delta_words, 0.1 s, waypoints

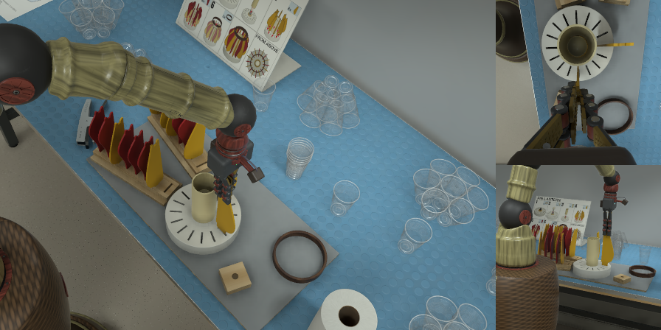R 42 1021 647, -1 100 0, 72 0 70, 3. Base. Camera 2096, 8 81 58, 100 -9 0

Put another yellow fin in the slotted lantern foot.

R right 2 down 4 cw 1 close 3
